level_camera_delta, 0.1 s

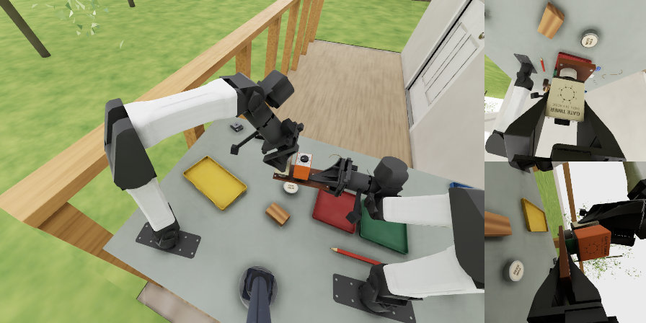R 204 481 329, -91 4 41, -4 -100 2, 10. L 117 436 360, 66 71 -23, 33 -1 94, 49. Camera 641, 0 77 64, 100 0 0

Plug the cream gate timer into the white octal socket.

R500500501500500500490 L500501501501500498490
